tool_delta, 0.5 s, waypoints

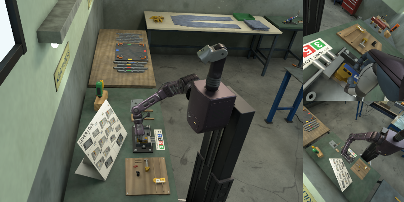R 28 1239 1297, 13 99 2, 16 0 -99, 12, tips 15 22 91, 14 55 91, 6 37 57, -9 35 50, -18 34 45. Base. Camera 1270, 4 58 81, 100 -7 0

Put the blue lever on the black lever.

R499500510500501500497t499501499i500497499m500500500r500500500l500500499
